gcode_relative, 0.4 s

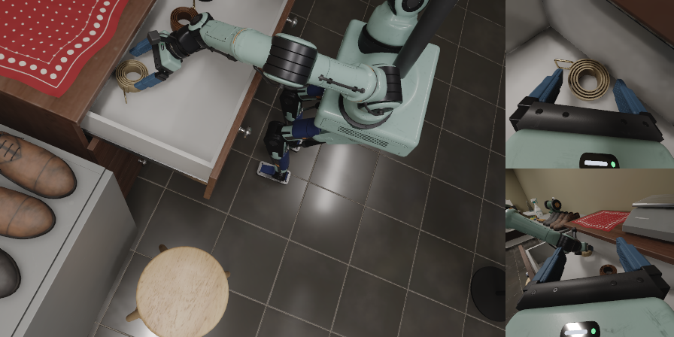R 343 -7 1046, 66 75 -7, 75 -66 4, 94. L 530 302 823, 63 41 -65, 54 -84 -1, 94. Camera 203 819 1789, -6 -37 -93, -92 -35 19

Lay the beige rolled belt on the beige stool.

T2 G91 G1 X13.6 Y8.1 Z-20.3
